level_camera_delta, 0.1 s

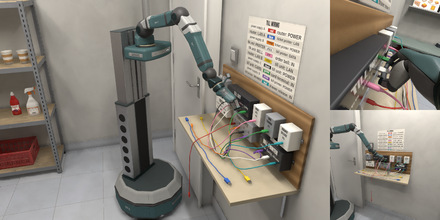R 354 597 1282, 49 87 2, 18 -8 -98, 4, tips 17 34 106, 18 59 108, 6 45 63. Base. Camera 1664, -1 41 91, 100 3 0

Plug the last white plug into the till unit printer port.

R504499501500500500496t504520488i505479486m500500501 B500500500
